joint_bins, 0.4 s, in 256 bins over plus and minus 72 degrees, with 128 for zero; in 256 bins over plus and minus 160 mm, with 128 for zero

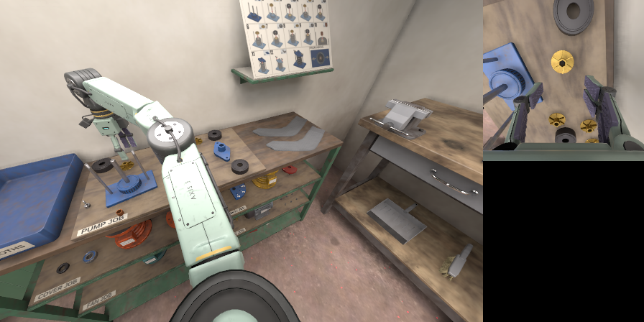R joints -14 105 -90 42 -79 101 -42, 774 395 95, -1 0 -100, 99 15 0, 72. Torso joints 571. Base. Camera 239 -8 487, 74 -7 -67, -9 -100 0

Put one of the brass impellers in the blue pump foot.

123 126 126 123 127 126 127 153 128 128 128 128
